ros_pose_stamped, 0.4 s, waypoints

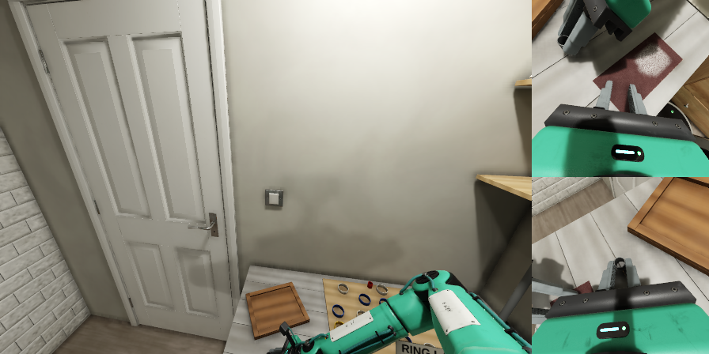R 486 -216 788, 58 40 -71, 58 -82 0, 20. L 381 -155 776, 7 -69 -72, -99 -10 0, 30. Base. Camera 137 -40 1604, 85 -38 -35, -41 -91 0
right_pose: {position: {x: 0.4860, y: -0.2159, z: 0.7885}, orientation: {x: -0.882, y: -0.280, z: -0.362, w: 0.113}}
right_gripper: {position: 0.0197}
left_pose: {position: {x: 0.3808, y: -0.1554, z: 0.7764}, orientation: {x: 0.689, y: -0.623, z: 0.276, w: 0.248}}
left_gripper: {position: 0.0299}
base: {forward: 0.0000, left: 0.0000, turn_left: 0.000}

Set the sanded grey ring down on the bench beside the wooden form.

right_pose: {position: {x: 0.4856, y: -0.2160, z: 0.7771}, orientation: {x: -0.882, y: -0.280, z: -0.362, w: 0.114}}
right_gripper: {position: 0.0000}
left_pose: {position: {x: 0.3819, y: -0.1527, z: 0.7659}, orientation: {x: 0.693, y: -0.624, z: 0.270, w: 0.240}}
base: {forward: 0.0000, left: 0.0001, turn_left: 0.000}
